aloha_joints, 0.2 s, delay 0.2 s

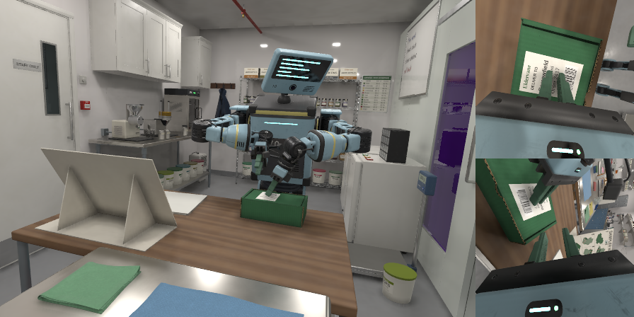R joints 102 22 -97 129 22 -100 14, 472 -42 1030, 85 4 -53, 53 -3 85, 30. L joints 103 24 -92 82 99 -64 -38, 543 25 954, 0 -42 -91, -100 5 -3, 12. Torso joints 465. Base. Camera 1659 198 1280, -95 -26 -17, -27 96 4
[1.801, 0.412, -1.603, 1.431, 1.730, -1.122, -0.667, 0.11, 1.788, 0.392, -1.696, 2.253, 0.391, -1.753, 0.247, 0.27, 0.465, 0.000, 0.000, 0.000]

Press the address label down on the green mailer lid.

[1.824, 0.441, -1.598, 1.505, 1.726, -1.130, -0.617, 0.11, 1.872, 0.609, -1.657, 2.306, 0.469, -1.608, 0.150, 0.64, 0.465, 0.000, 0.000, 0.000]
